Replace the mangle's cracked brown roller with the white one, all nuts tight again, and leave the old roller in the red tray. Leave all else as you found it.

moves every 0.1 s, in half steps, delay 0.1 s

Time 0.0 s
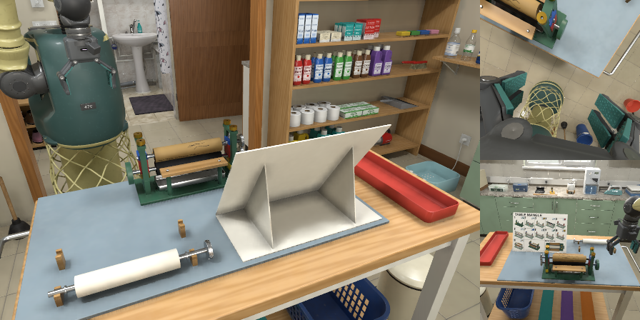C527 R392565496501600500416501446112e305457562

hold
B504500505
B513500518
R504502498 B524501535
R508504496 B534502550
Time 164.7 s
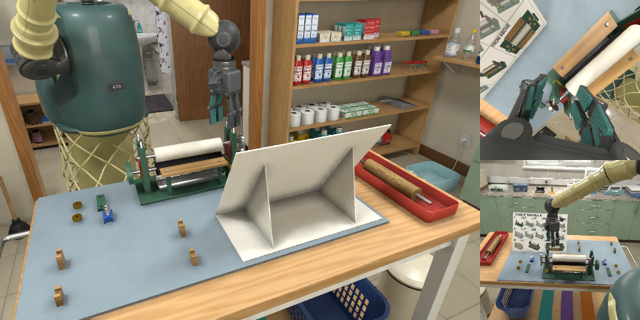C527 R495584489500600499417500556052e388465493

R631506493501446498497e587594490
R633518494500444497500e589604497
R623538494498440499500e588612501
R599570494498436499500e579616499
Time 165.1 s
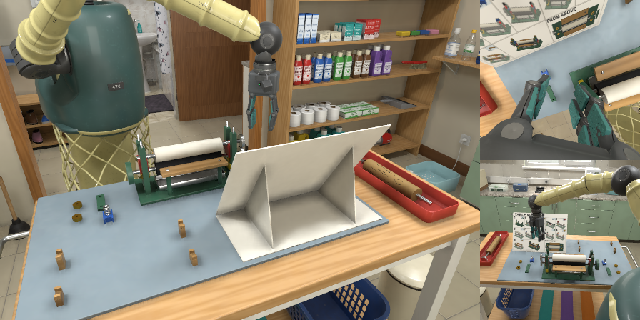C527 R522586488500600500402500519047e407485491

R568602497500436497500e560610493
R534624500500440497500e538596485
R512622502500448497503e523578482
R500602503500462497500e513556485
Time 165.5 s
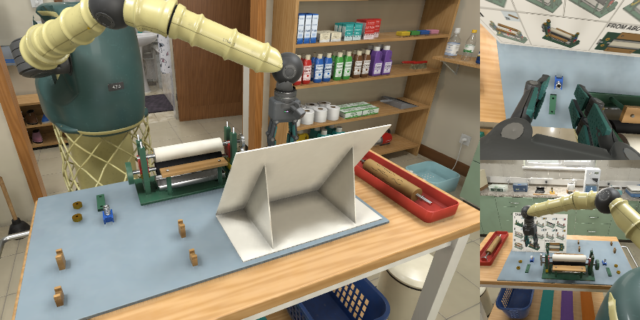C527 R534611487500600500404500470050e421512489

R499574502500476497496e509540489
R499540502e505522494
Re501508496
R499500502
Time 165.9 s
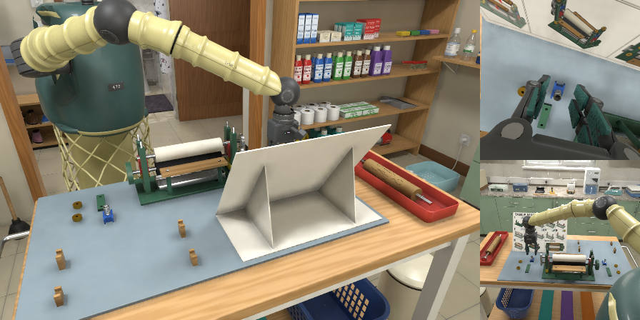C527 R534621487501600500408501460046e422518488

hold
hold
hold
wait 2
R494510516500500500496
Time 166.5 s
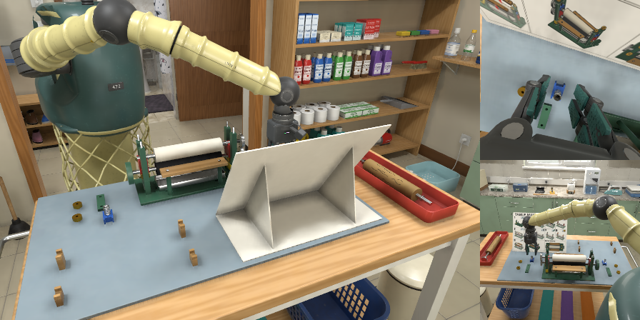C527 R534621487501600500408501461046e422518488

R491524529500500500494
R493538523
R498546509
R500544500
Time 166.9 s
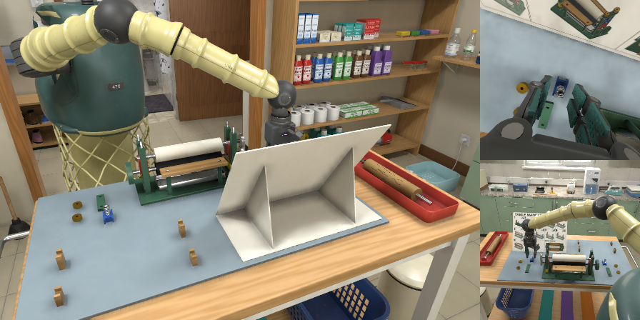C527 R533625491501600500408501461040e423518488

R500532500
R499516502
R499504502500500500503
R500498500500500500503
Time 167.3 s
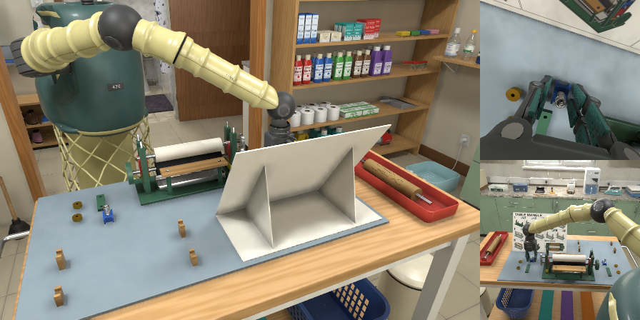C527 R533633491501600500408501461040e424522489

R500500500500500500474
hold
hold
hold
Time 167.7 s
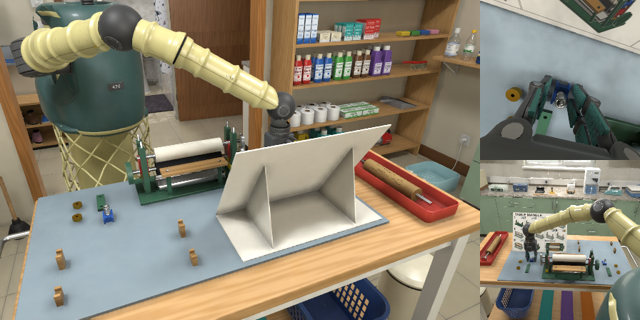C527 R533633491501600500408501461031e424522489

hold
hold
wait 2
R500468500e493484496
R500432500e487464497
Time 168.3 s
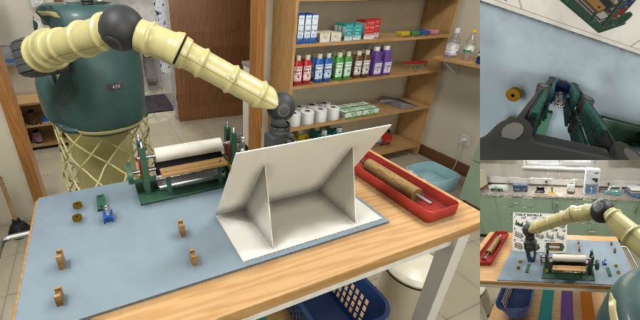C527 R533631491501600500408501461024e424521488

R500394500e480442502
R499378502e479436506
R498370499e476434506
R494370500e476436506
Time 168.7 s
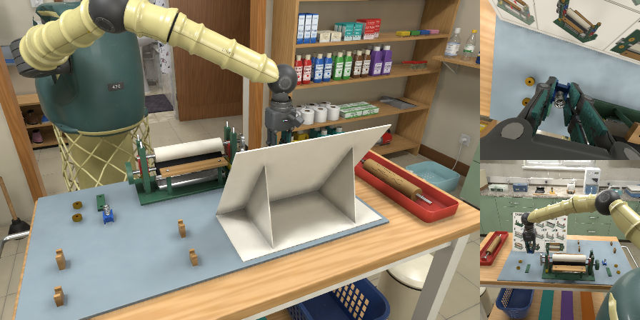C527 R533606491502600500408501461024e419507489

R475376508e462424502
R447390516e444414495
R416422526e425410484
R391456534e414412478
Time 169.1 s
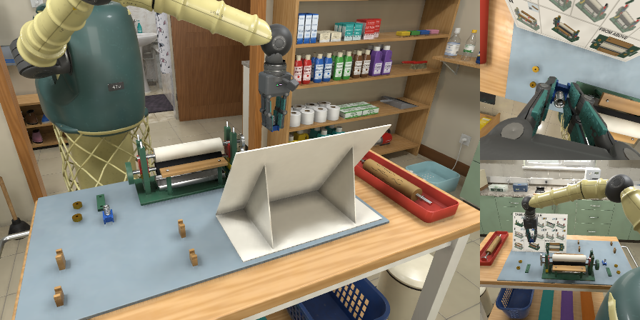C527 R525585493502600500408502461024e411494489

R378484536e410420477
R379498535e417434480
R406512528e442460485
R439520519e466482490
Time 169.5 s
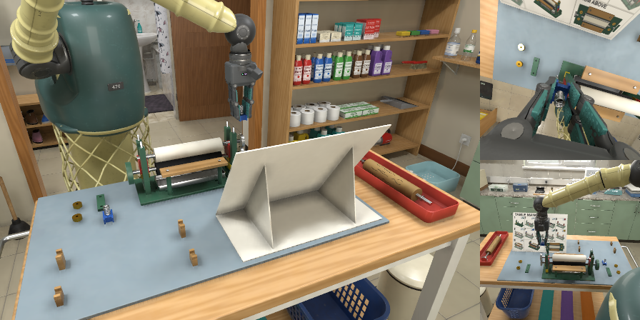C527 R500581500502600499408502460024e393476484

R474518509
R492508504
hold
hold
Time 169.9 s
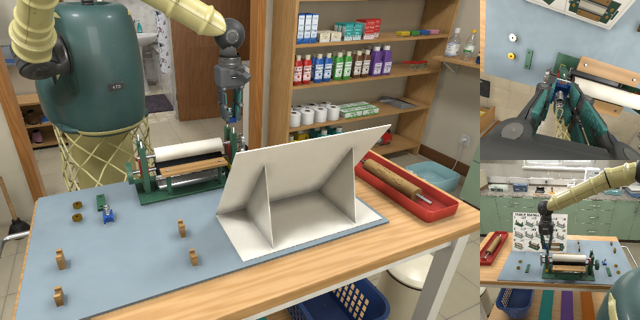C527 R495584502501600500408501461024e388474483

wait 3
R500500500
hold
R500502500
R499514502
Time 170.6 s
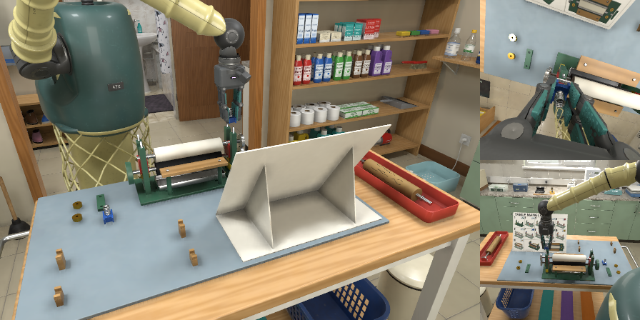C527 R495584502501600500408501461024e388474483

R499528504500498500500
R500532503
R500526500
R498520499
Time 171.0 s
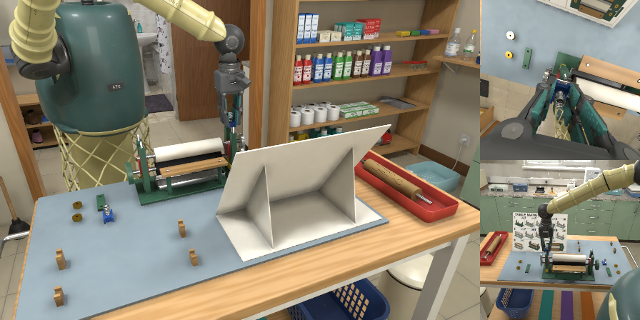C527 R495590502501600500408501460024e390476483

R499518502
hold
hold
R499500502
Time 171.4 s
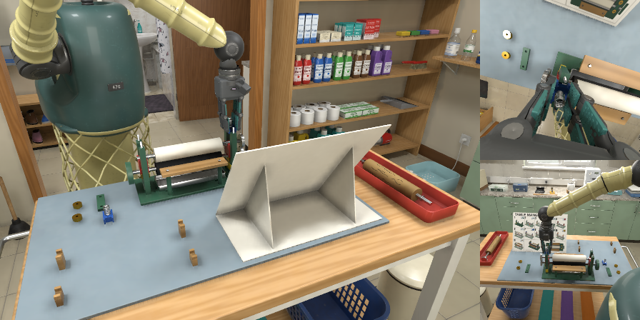C527 R495593502501600500408501460024e391476483

hold
R499502502e502506494
R499520502e508512494
R500540500e515520494
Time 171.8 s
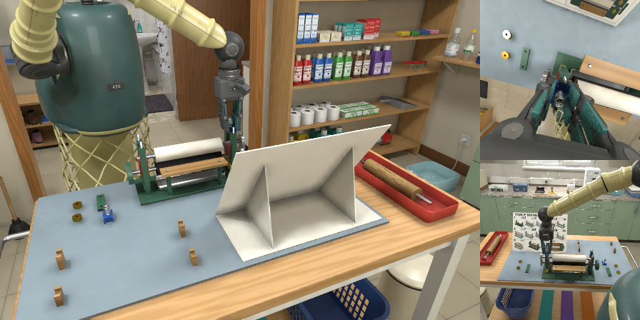C527 R495594502501600500408501460024e392477482

R502546501e518522494
R502540501500500500515e517520496
R499524502500500500506
hold
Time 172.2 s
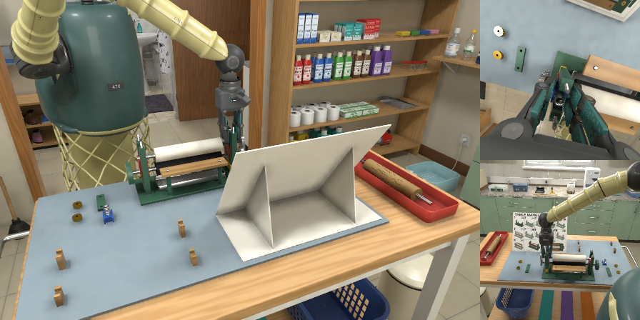C527 R495603502501600500408501460037e395481481

R500500500
hold
hold
hold
R500466500
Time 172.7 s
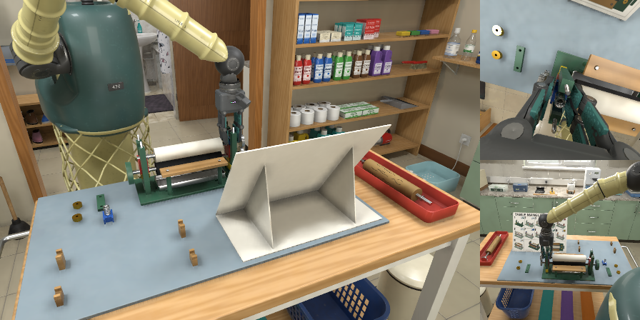C527 R495603502501600500408501460031e395481481

R504434501500500500504e479472506
R519416503e485474511
R539424507500500500509e506488518
R580450510e544514529
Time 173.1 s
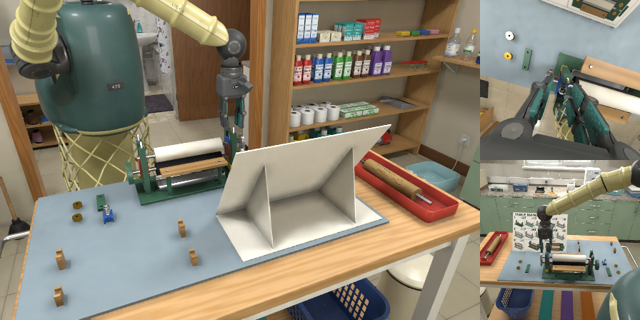C527 R499587503501600500408501460040e392476484

R612484516499500502505e580546536
R625520519e597570540
R614550517e596580539
R581584513e576580527
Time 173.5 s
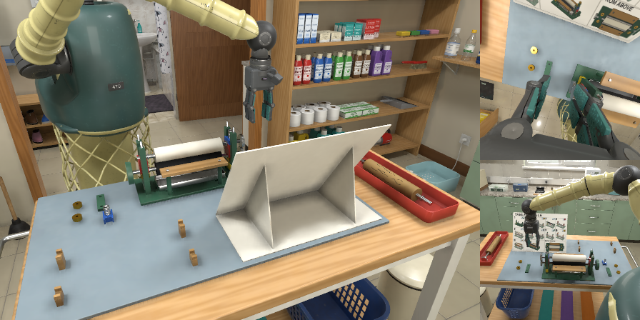C527 R523589507500600500408500460045e411490492

R546610507e558578512
R522626502e541572501
R507626501500502497504e529562496
R500610500e522552495
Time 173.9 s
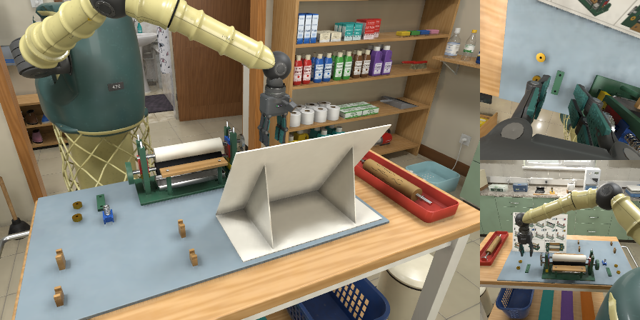C527 R529614507500600500408500461049e421506494

R497584500500500497497e517542496
R497548500e508524496
R499518502
hold
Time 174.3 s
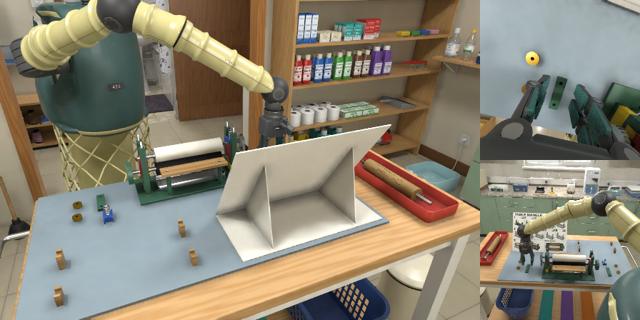C527 R529626508501600500408501461046e424511493

hold
hold
hold
hold
R493518515500500500496
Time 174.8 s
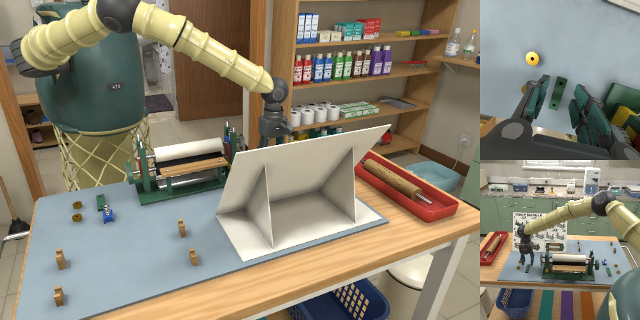C527 R529626508501600500408501461046e423511493

R490534528500500500492
R492540525
R497534510
R499520502
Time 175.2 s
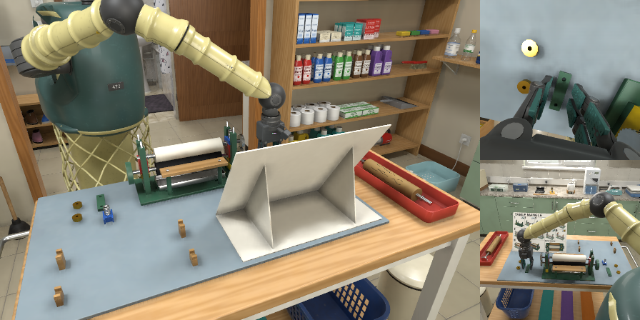C527 R528632512501600500408501461038e425513495

hold
hold
R499500502500502500474
hold
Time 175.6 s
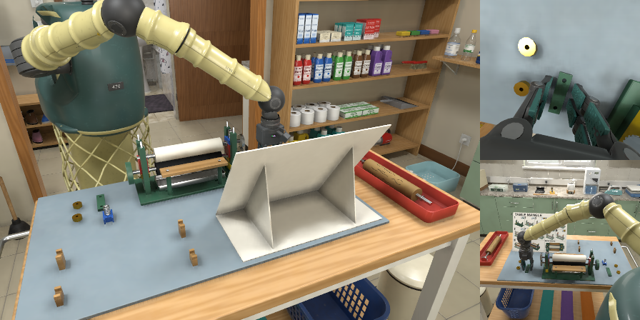C527 R527634512501600500408501461038e426514495

hold
hold
hold
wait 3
R500470500e493486496
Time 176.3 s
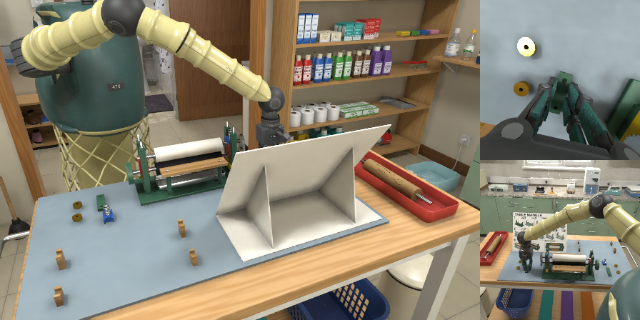C527 R527634512501600500408501461021e426514495

R502436501e484466497
R500402500e477446502
R499384502e473438504
R500376500e471436504
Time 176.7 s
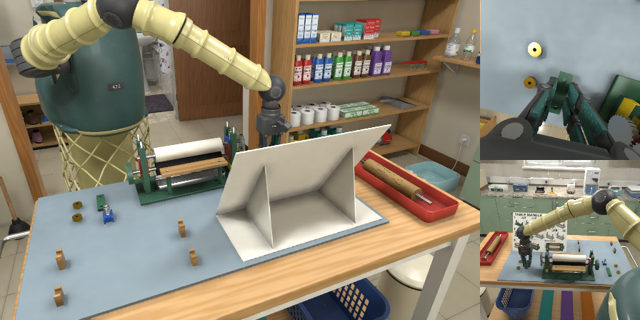C527 R528622512501600500408501461021e423507495

R497376497e471440504
R485378493499498502500e462438499
R466386487e451434490
R435412474
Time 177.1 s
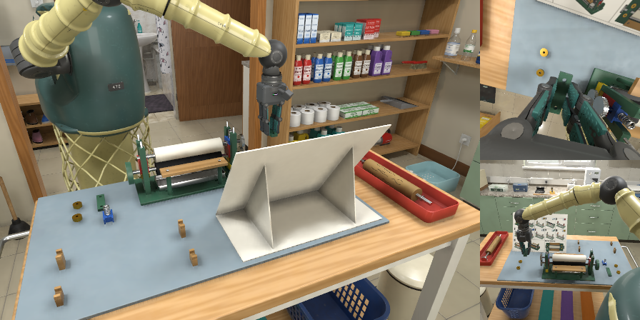C527 R525593511501600499408501461021e412489494

R406446463502500501500
R391474455e408446451
R393494457e412460449
R418512467
